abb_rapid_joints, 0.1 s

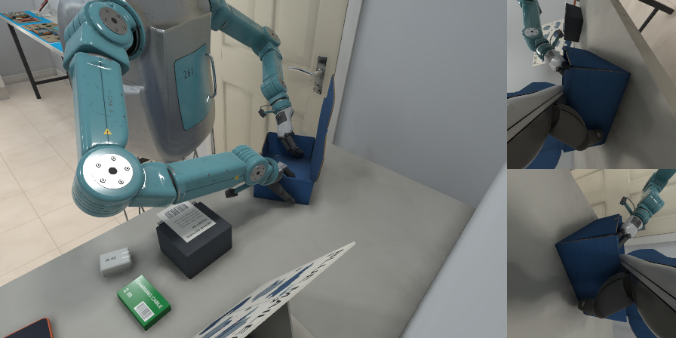R joints 42 51 -70 110 57 -27 -53, 444 -125 21, 58 10 -81, -9 99 5, 16, tips 15 31 125, 21 62 126, 4 62 125. L joints 54 49 -89 118 12 -33 0, 428 93 30, 62 1 -78, -6 100 -4, 13, tips 15 -33 123, 21 -61 124, 4 -61 123. Torso joints 362. Base. Camera 499 -768 555, -20 79 -58, 96 27 3
T_ROB_R: MoveAbsJ [42.1,51.4,-70.0,109.9,57.1,-27.3,-53.1], vmax, fine, tool0;
T_ROB_R: g_MoveTo 16.2;
T_ROB_R: Set_thumb [15.2,31.1,124.9];
T_ROB_R: Set_index [20.6,62.4,125.8];
T_ROB_R: Set_middle [3.7,62.1,124.8];
T_ROB_L: MoveAbsJ [53.7,48.6,-89.2,118.3,11.7,-33.5,-0.4], vmax, fine, tool0;
T_ROB_L: g_MoveTo 12.7;
T_ROB_L: Set_thumb [14.6,-33.2,123.4];
T_ROB_L: Set_index [21.0,-61.1,124.3];
T_ROB_L: Set_middle [4.3,-60.6,123.4];
Set_torso [361.9];
Set_base [0.0,0.0,0.0];

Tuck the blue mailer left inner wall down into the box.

T_ROB_R: MoveAbsJ [41.3,51.3,-70.3,109.0,56.4,-25.6,-54.3], vmax, fine, tool0;
T_ROB_R: g_MoveTo 15.8;
T_ROB_R: Set_thumb [15.3,31.3,124.9];
T_ROB_R: Set_index [20.6,62.3,125.9];
T_ROB_R: Set_middle [3.7,62.2,124.8];
T_ROB_L: MoveAbsJ [52.6,48.1,-89.4,116.1,11.0,-31.7,-0.4], vmax, fine, tool0;
T_ROB_L: g_MoveTo 0.0;
T_ROB_L: Set_thumb [17.5,-40.2,121.4];
T_ROB_L: Set_index [20.9,-57.6,123.0];
T_ROB_L: Set_middle [4.4,-59.4,123.3];
Set_base [-0.1,0.0,0.0];
